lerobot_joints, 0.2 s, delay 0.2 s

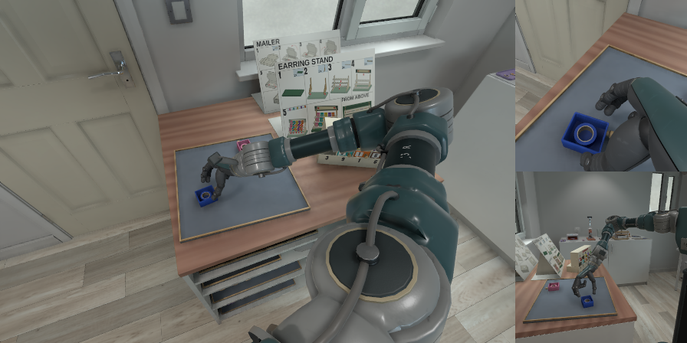R joints 68 86 -97 116 -145 26 -84, 488 -300 876, 19 47 -87, 93 -38 0, 59, tips 15 10 124, 23 83 126, 6 84 125, -10 40 66, -21 39 60. Torso joints 700. Base. Head -50 48. Camera 103 -66 1420, 43 -51 -74, -77 -64 0
{"j1.pos": 67.9, "j2.pos": 85.9, "j3.pos": -97.4, "j4.pos": 116.1, "j5.pos": -144.5, "j6.pos": 25.8, "j7.pos": -84.2, "grip.pos": 61, "thumb_x.pos": 15.0, "thumb_y.pos": 9.8, "thumb_z.pos": 124.4, "index_x.pos": 23.3, "index_y.pos": 83.4, "index_z.pos": 125.6, "middle_x.pos": 6.4, "middle_y.pos": 83.7, "middle_z.pos": 125.1, "ring_x.pos": -9.7, "ring_y.pos": 40.5, "ring_z.pos": 65.9, "little_x.pos": -20.9, "little_y.pos": 39.2, "little_z.pos": 59.8, "t1.pos": 700.3, "forward.pos": 0.0, "left.pos": 0.0, "turn_left.pos": 0.0, "pan.pos": -50.0, "tilt.pos": 47.7}

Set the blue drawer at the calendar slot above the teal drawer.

{"j1.pos": 64.4, "j2.pos": 84.0, "j3.pos": -97.7, "j4.pos": 113.8, "j5.pos": -152.1, "j6.pos": 23.7, "j7.pos": -77.7, "grip.pos": 48, "thumb_x.pos": 15.0, "thumb_y.pos": 16.3, "thumb_z.pos": 124.4, "index_x.pos": 23.3, "index_y.pos": 78.4, "index_z.pos": 125.6, "middle_x.pos": 6.4, "middle_y.pos": 78.2, "middle_z.pos": 125.1, "ring_x.pos": -9.7, "ring_y.pos": 40.5, "ring_z.pos": 65.9, "little_x.pos": -20.6, "little_y.pos": 39.2, "little_z.pos": 59.9, "t1.pos": 700.3, "forward.pos": 0.0, "left.pos": -0.1, "turn_left.pos": 0.0, "pan.pos": -49.9, "tilt.pos": 47.7}
